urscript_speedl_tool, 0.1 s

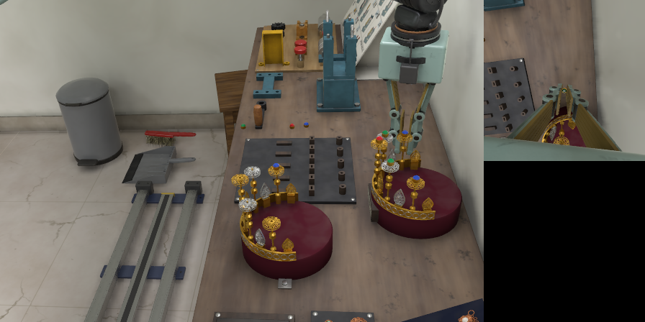R 296 669 996, 1 100 1, 93 -1 -36, 11. Camera 730, -5 57 82, 100 8 0

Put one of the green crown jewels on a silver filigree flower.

speedl(in_tool([-0.117, -0.127, -0.139, 0.00, 0.00, 0.00]), a=5)
rq_move(255)
